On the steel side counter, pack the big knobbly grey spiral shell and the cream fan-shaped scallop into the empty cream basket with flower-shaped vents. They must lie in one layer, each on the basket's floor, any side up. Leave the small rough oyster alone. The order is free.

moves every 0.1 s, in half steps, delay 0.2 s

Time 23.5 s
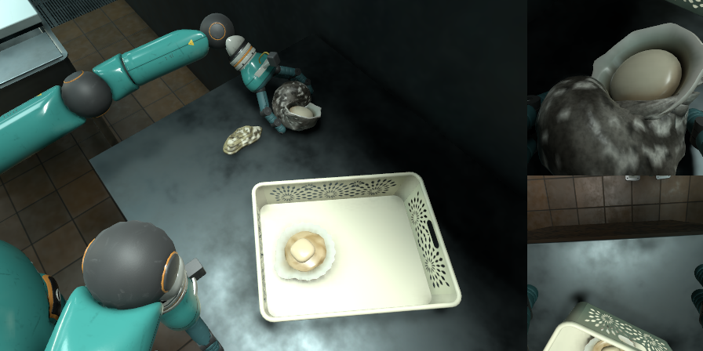C561 R474630267500600500438500579126t500425646i512574647m488574647e456578195 L519657380572557461446512417100t500565646i512450647m488446646e410636372

Lt500469498i500529496m500520498
L500498500t500470497i500529496m500520498
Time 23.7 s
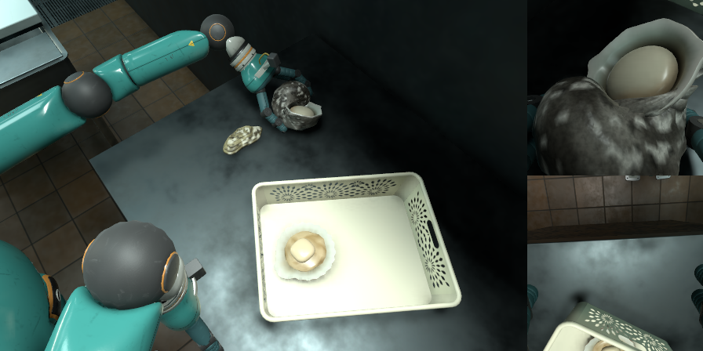C561 R474630267500600500438500579126t500425646i512574647m488574647e456578195 L519658380572558461446512417088t500558647i512452647m488453647e410636372

hold
L500498500
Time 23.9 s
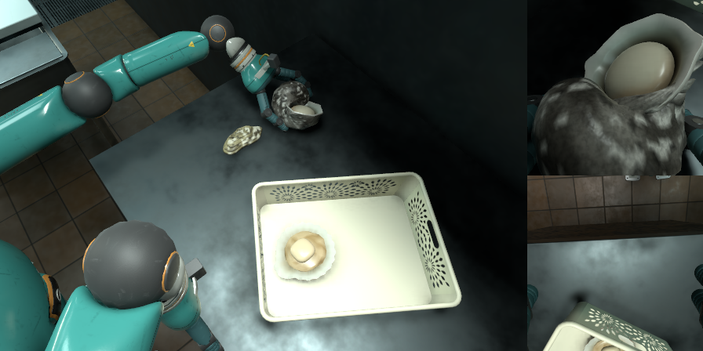C561 R474630267500600500438500579126t500425646i512574647m488574647e456578195 L519658380572558462446512417083t500555647i512454647m488455647e410637372

L498500500
hold
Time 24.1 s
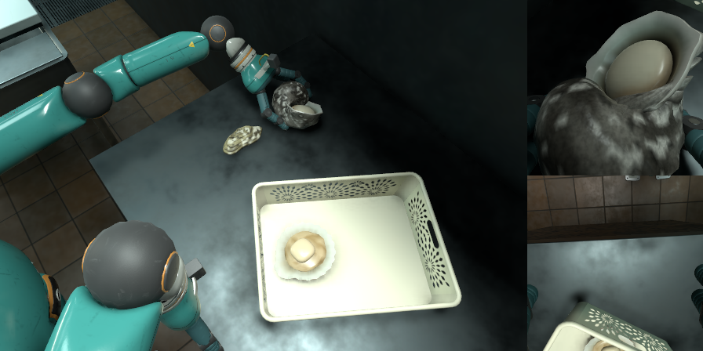C561 R474630267500600500438500579126t500425646i512574647m488574647e456578195 L520658380572557462446512417078t500552646i512456647m488457647e410637372

L498502500
L500502500
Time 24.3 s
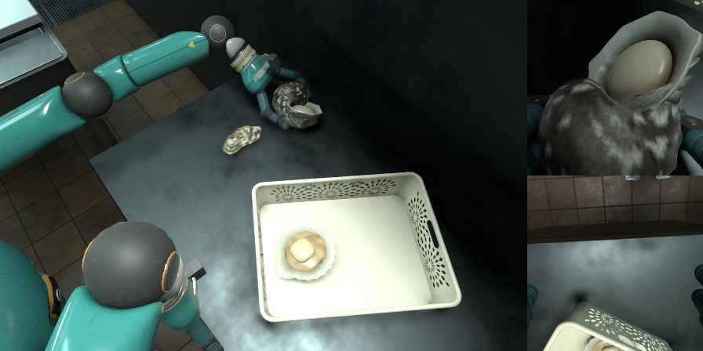C561 R474630267500600500438500579126t500425646i512574647m488574647e456578195 L519658380572557462446512417075t500551646i512459647m488459647e410637372

hold
Lt500469495i500529494m500519496
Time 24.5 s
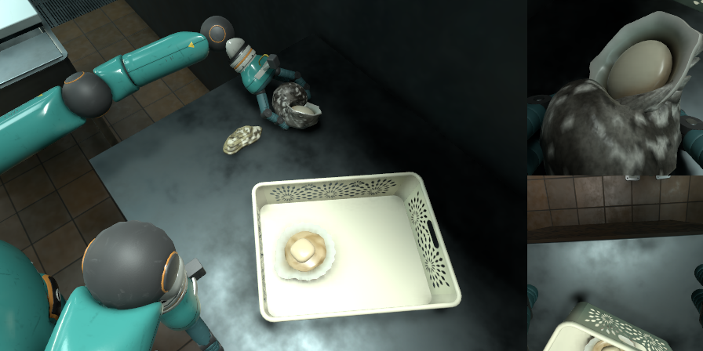C561 R474630267500600500438500579126t500425646i512574647m488574647e456578195 L519658380572557462446512417072t500550646i512460647m488461647e410637372

hold
hold
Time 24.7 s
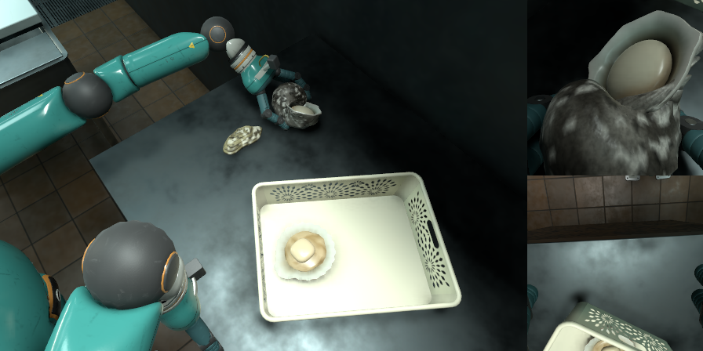C561 R474630267500600500438500579126t500425646i512574647m488574647e456578195 L519659380572557462446512417069t500548646i512461647m488463646e410637372

L500500500
hold
L498494500
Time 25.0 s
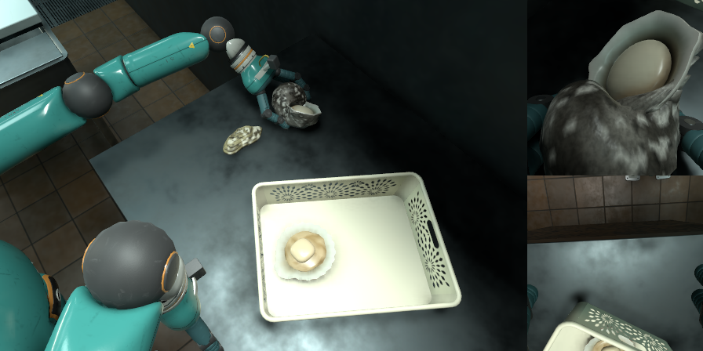C561 R474630267500600500438500579126t500425646i512574647m488574647e456578195 L519659380572557462446512417068t500548645i512462647m488464646e410637372

L498486500
L498478500
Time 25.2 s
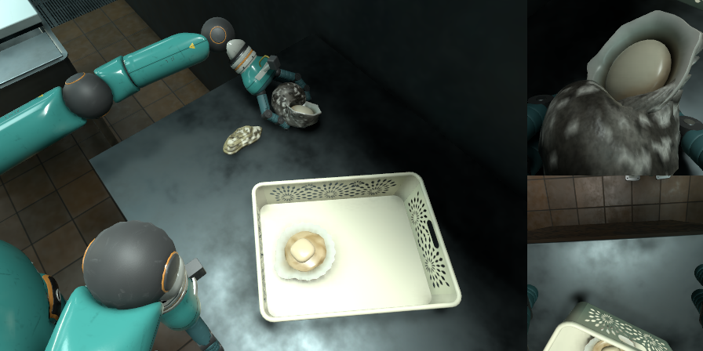C561 R474630267500600500438500579126t500425646i512574647m488574647e456578195 L520659380572557462446512417066t500547645i512462647m488466646e410637372

L498466498
L498456498
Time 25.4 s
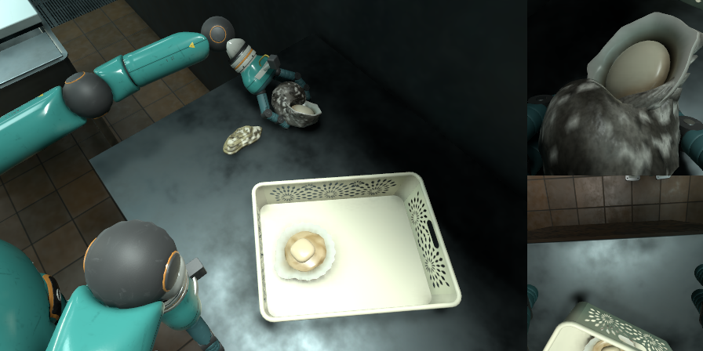C561 R474630267499600500438500579126t500425646i512574647m488574647e456578195 L520659381572558462446512417066t500547645i512462647m488467646e410637372

L498452498
L496450499m500513498
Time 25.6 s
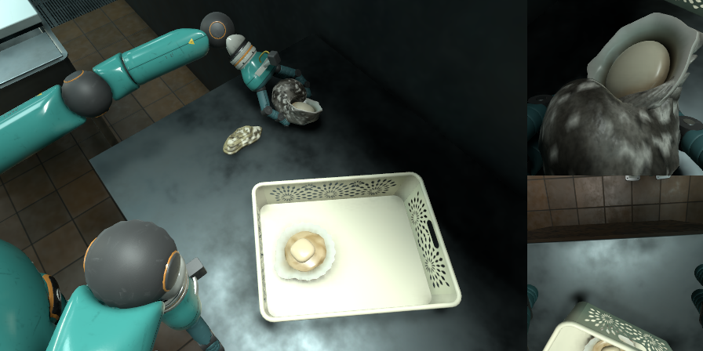C561 R474630267499600500438500579126t500425646i512574647m488574647e456578195 L520655380572558462446512417066t500547645i512462647m488467646e410635372

L496452499
L498462500
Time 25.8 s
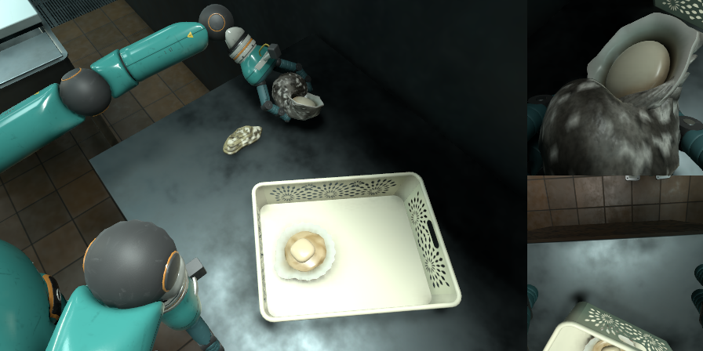C561 R474630267499600500438500579126t500425646i512574647m488574647e456578195 L520651380572558462446512417066t500547645i512462647m488467646e411632370

L498472498
L496484497
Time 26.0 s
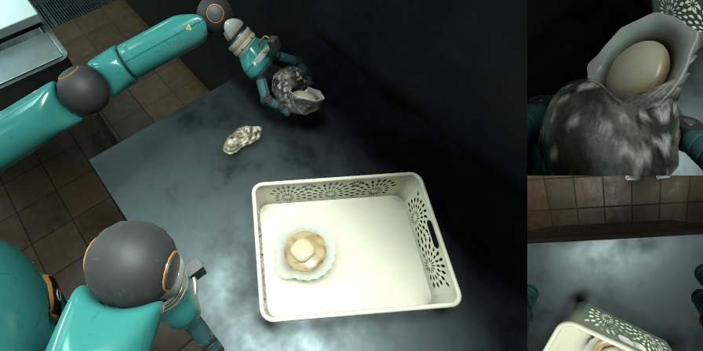C561 R474630267500600500438500579126t500425646i512574647m488574647e456578195 L519646381572557462446512417066t500547645i512462647m488467646e413628367

hold
hold
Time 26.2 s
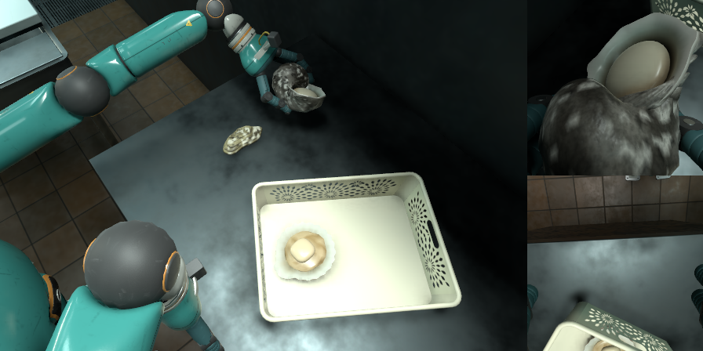C561 R474630267499600500438500579126t500425646i512574647m488574647e456578195 L520644380572557462446512417066t500547645i512462647m488467646e415625364

hold
hold
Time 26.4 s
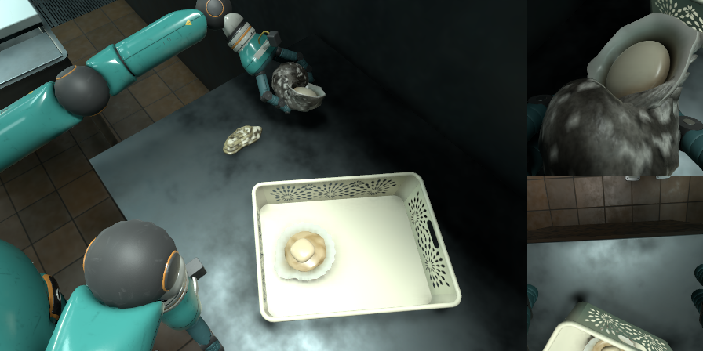C561 R474630267499600500438500579126t500425646i512574647m488574647e456578195 L519644380572558462446512417066t500547645i512462647m488467646e415625364

hold
L498492500
hold
L496492497
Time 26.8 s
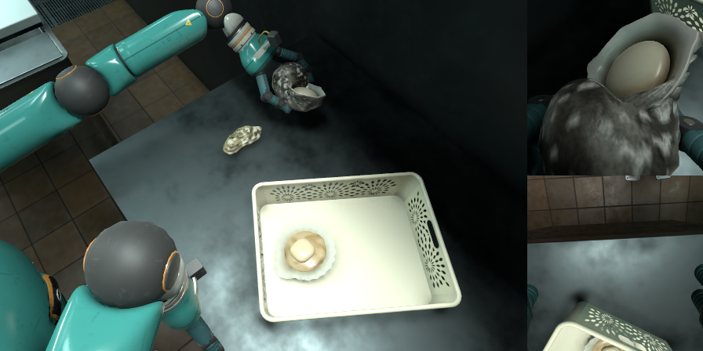C561 R474630267499600500438500579126t500425646i512574647m488574647e456578195 L519644380572558462446512417066t500547645i512462647m488467646e415625364

hold
hold
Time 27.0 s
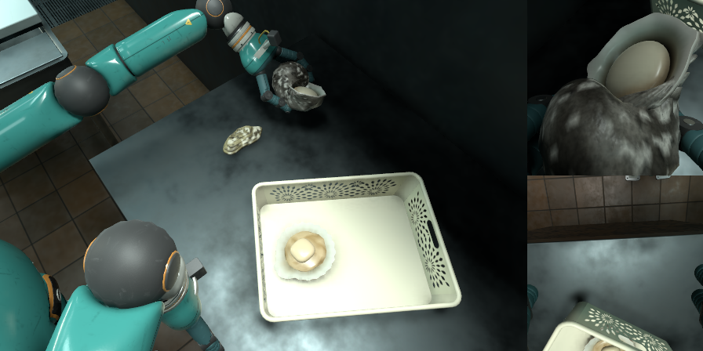C561 R474630267499600500438500579126t500425646i512574647m488574647e456578195 L519644380572557462446512417066t500547645i512462647m488467646e415624364

L502482490498498500500e491502515
L506472479498496500500e480508531
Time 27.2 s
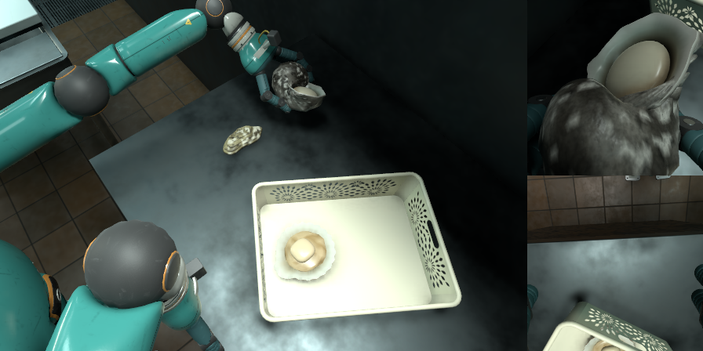C561 R474630267499600500438500579126t500425646i512574647m488574647e456578195 L519644380572558462446512417066t500547645i512462647m488467646e415624364

L510470461500492500500e472512539
L513480445500490500500e470514537
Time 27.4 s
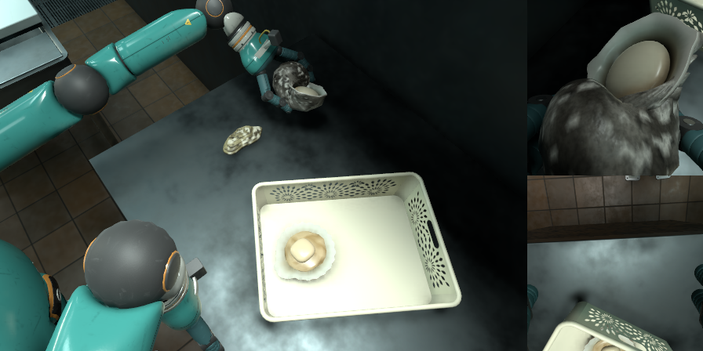C561 R474630267499600500438500579126t500425646i512574647m488574647e456578195 L520642379573557462447512416066t500547645i512462647m488467646e414625365

L516480430498488498500
L520474416498486498500
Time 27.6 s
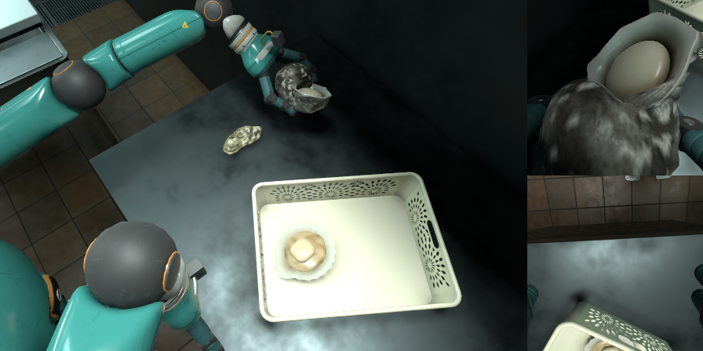C561 R474630267499600500438500579126t500425646i512574647m488574647e456579195 L521640374574558465450512414066t500547645i512462647m488467646e411626369

L522472407498484498500
L525472403498482498500
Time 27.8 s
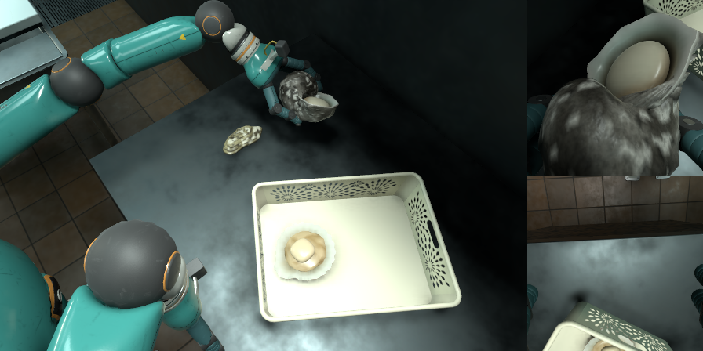C561 R474630268499600500438500579126t500425646i512574647m488574647e456579195 L524639367576557469454512412066t500547645i512462647m488467646e409627372

L525476405498482498500
L525478403499482496500
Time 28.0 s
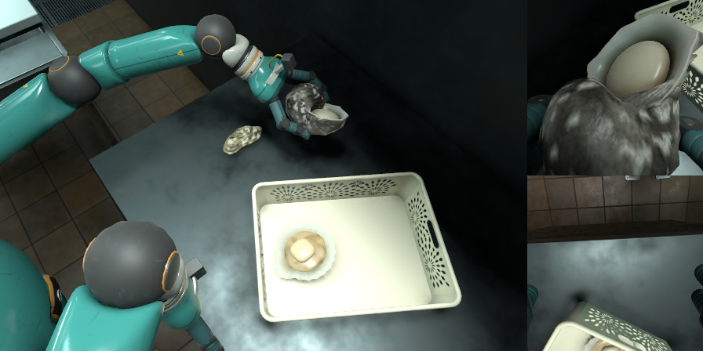C561 R474630267499600500438500579126t500425646i512574647m488574647e456579195 L526636356578556473460513409066t500547645i512462647m488467646e409626372

L525482403497482495500
L525484403497482495500
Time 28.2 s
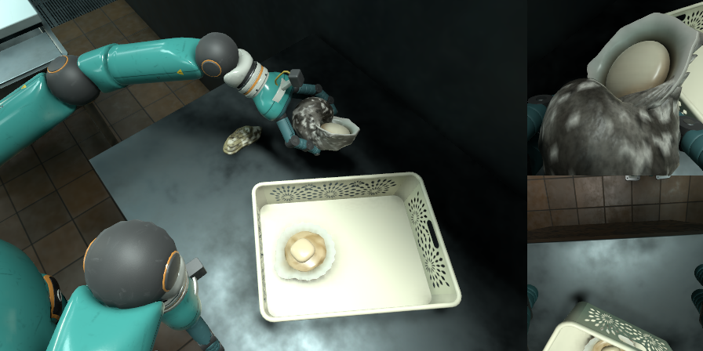C561 R474630267499600500438500579126t500425646i512574647m488574647e456579195 L529634346580556479466513407066t500547645i512462647m488467646e410623369

L527486403497482495500
L525490403497482493500
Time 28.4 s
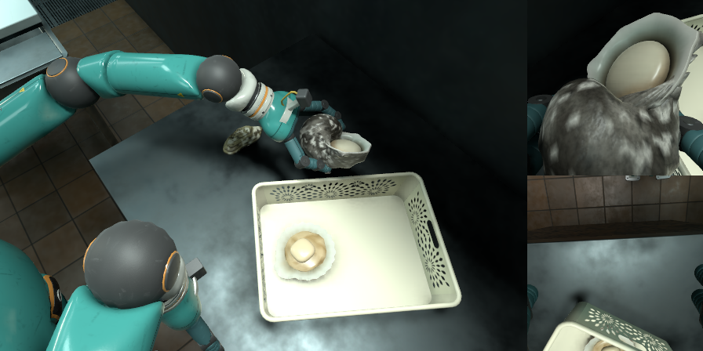C561 R474630267499600500438500579126t500425646i512574647m488574647e456579195 L532633335582554484473513404066t500547645i512462647m488467646e413620365

L525494405497482493500
L527498405497484493500
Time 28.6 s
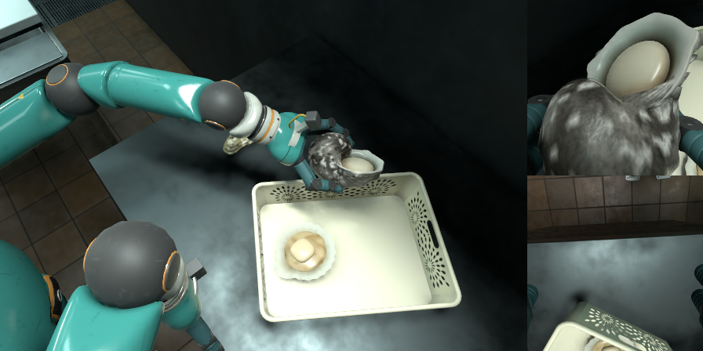C561 R474630267499600500438500579126t500425646i512574647m488574647e456579195 L536632325584553489480512403066t500547645i512462647m488467646e416617358

L529514414497484495500
L529542432499488496500
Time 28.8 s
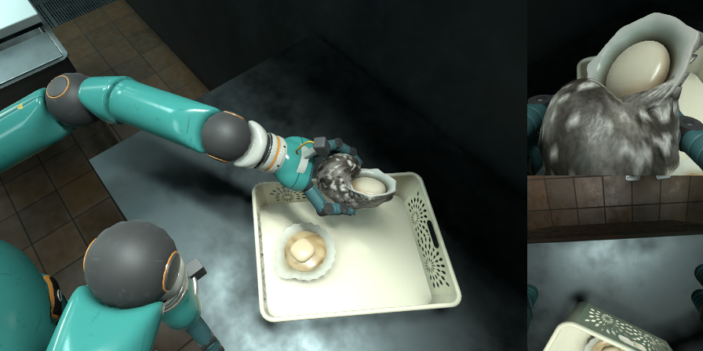C561 R474630267499600500438500579126t500425646i512574647m488574647e456579195 L538632314586551494486512402066t500547645i512462647m488467646e420616350

L527564456499492496500
L522574482
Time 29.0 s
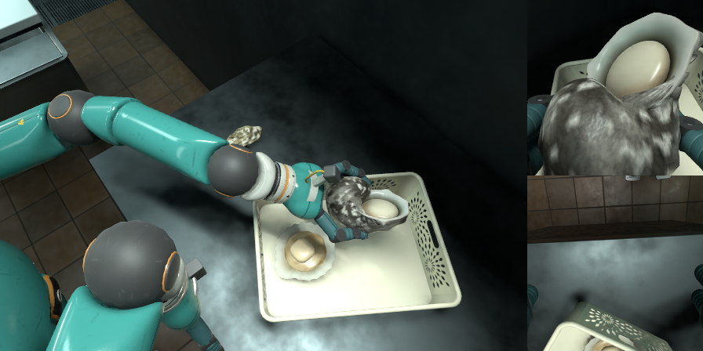C561 R474630267500600500438500579126t500425646i512574647m488574647e456579195 L542635305587549499492512401066t500547645i512462647m488467646e423616341

L517566495
L510550500
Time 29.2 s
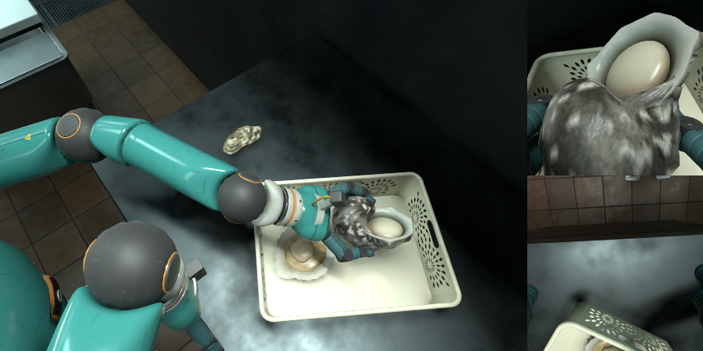C561 R474630267499600500438500579126t500425646i512574647m488574647e456579195 L545644301588548501495511401066t500547645i512462647m488467646e426620335

L506534499500500500500
L504524501
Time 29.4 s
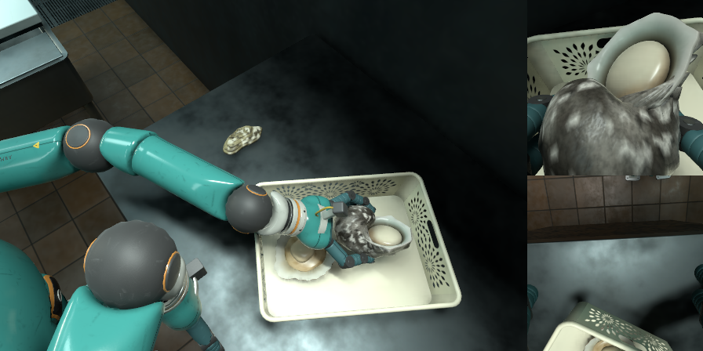C561 R474630267499600500438500579126t500425646i512574647m488574647e456579195 L547651301588548501495511401066t500547645i512462647m488467646e427624333

L504518501t500484499i500516497m500507499
L500508500t500499500i500502500m500501500
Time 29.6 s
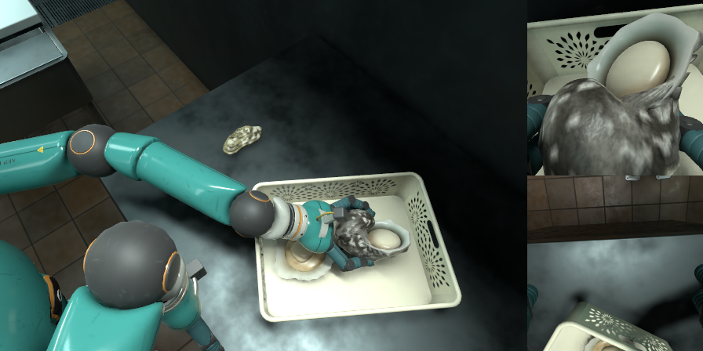C561 R474630267499600500438500579126t500425646i512574647m488574647e456579195 L548655301588548501495512401066t500547645i512462647m488467646e428627332

Lt500501500i500499500m500499500
Lt500502500i500498500m500498500
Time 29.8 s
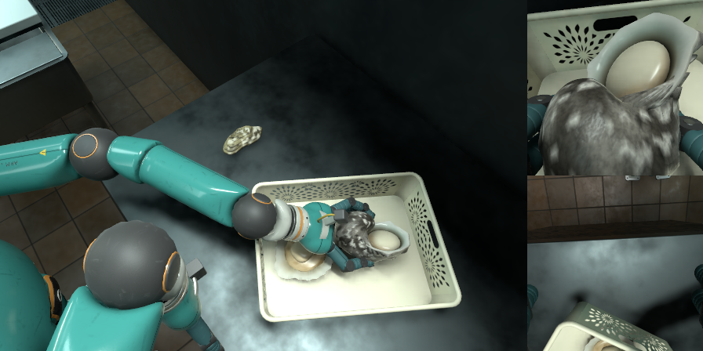C561 R474630267499600500438500579126t500425646i512574647m488574647e456579195 L548657301588548501495512401067t500548645i512461647m488466646e428629331

L498492500t500501500i500497500m500497500
Lt500503500i500492500m500491500
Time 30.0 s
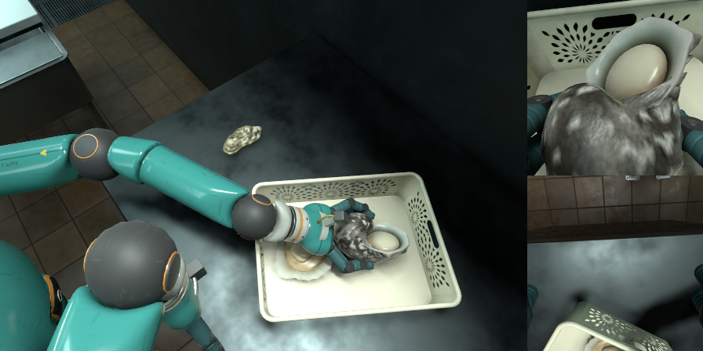C561 R474630267499600500438500579126t500425646i512574647m488574647e456579195 L548657301588548501495512401073t500551645i512459647m488464646e428629331

L498496500t500511500i500482499m500477499
Lt500518500i500475499m500472498
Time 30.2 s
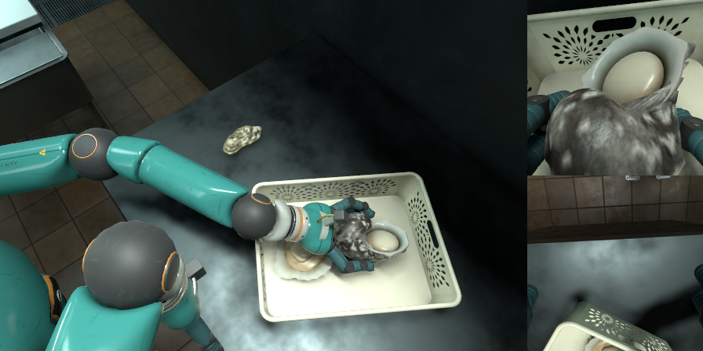C561 R474630267500600500438500579126t500425646i512574647m488574647e456579195 L548656301588548501495512401078t500554645i512457647m488461647e428629331

Lt500515500i500483499m500476498
Lt500507500i500493500m500491500
